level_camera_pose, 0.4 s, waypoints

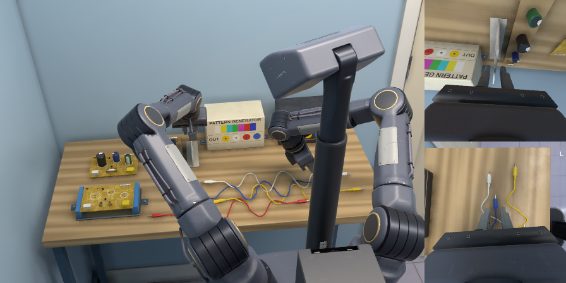R 275 1107 1263, 51 85 9, 18 0 -98, 22. L -117 1051 1415, -3 88 48, -100 0 -7, 22. Base. Camera 1165, -3 61 79, 100 4 0
R569777566551585509518500402022 L471763604497588548400500493022 B500500500

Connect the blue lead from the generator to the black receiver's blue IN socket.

L471756592495594534403487520022
